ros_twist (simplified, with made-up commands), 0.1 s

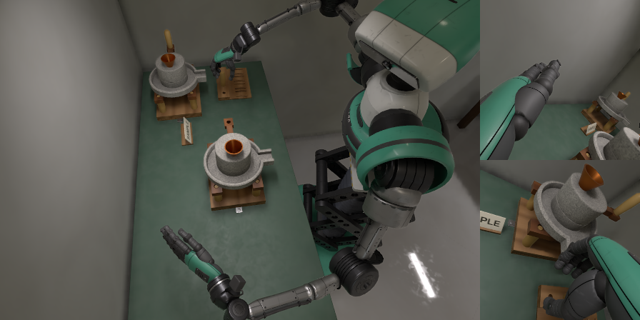R 562 -309 190, -1 0 -100, 99 -13 0, 43, tips 15 18 125, 21 75 125, 4 76 125, -12 76 121, -27 78 110. L 492 355 231, 8 -97 -23, -98 -4 -19, 30, tips 55 -104 74, 27 -144 96, 4 -153 102, -18 -145 98, -40 -123 85. Base. Camera 354 615 976, 8 -55 -83, -99 -15 0

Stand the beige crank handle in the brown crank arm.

right_twist: {linear: {x: 0.049, y: -0.192, z: -0.068}, angular: {x: 0.04, y: -0.01, z: -0.21}}
right_gripper: {position: 0.043}
right_thumb: {thumb_x: 0.000, thumb_y: 0.000, thumb_z: 0.000}
right_index: {index_x: 0.000, index_y: 0.000, index_z: 0.000}
right_middle: {middle_x: 0.000, middle_y: 0.000, middle_z: 0.000}
right_ring: {ring_x: 0.000, ring_y: 0.000, ring_z: 0.000}
right_little: {little_x: 0.000, little_y: 0.000, little_z: 0.000}
left_twist: {linear: {x: 0.000, y: 0.000, z: 0.000}, angular: {x: 0.00, y: 0.00, z: 0.00}}
left_gripper: {position: 0.030}
left_thumb: {thumb_x: 0.000, thumb_y: 0.000, thumb_z: 0.000}
left_index: {index_x: 0.000, index_y: 0.000, index_z: 0.000}
left_middle: {middle_x: 0.000, middle_y: 0.000, middle_z: 0.000}
left_ring: {ring_x: 0.000, ring_y: 0.000, ring_z: 0.000}
left_little: {little_x: 0.000, little_y: 0.000, little_z: 0.000}
cmd_vel: {linear: {x: 0.000, y: 0.000}, angular: {z: 0.00}}
